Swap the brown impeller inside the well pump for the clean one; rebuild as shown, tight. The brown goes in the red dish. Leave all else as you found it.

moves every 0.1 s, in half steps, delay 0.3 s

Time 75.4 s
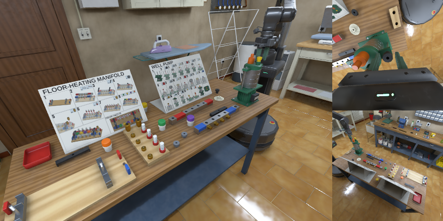C532 R639566494500600500597500525042e689460557

R501498502500504500500
R501500502500500500460
R501500502500498500460
R501498504500498500460
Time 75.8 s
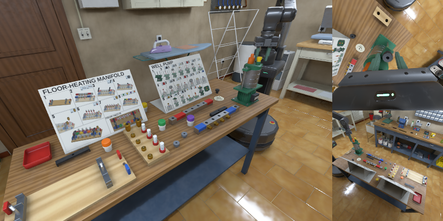C532 R639566494500600500597500476042e689460557

hold
R501498504500500500472
hold
R501498502500492500500
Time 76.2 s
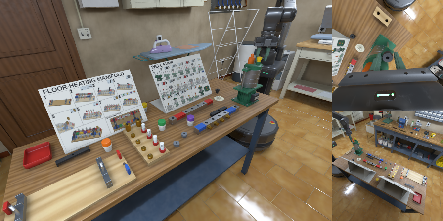C532 R639566494500600500597500476036e689460556

R501498502500454500500
R501498502500412500500
R501498502500394500500
R501498502500390500500
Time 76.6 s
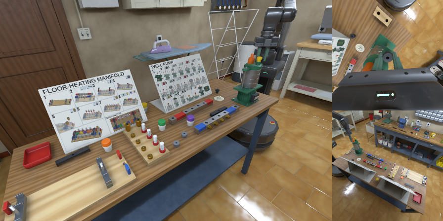C532 R639566494500600500598500478027e689460557

R501498502500390500500
R501498502500390500500
R501498502500390500500
R501498502500388500500
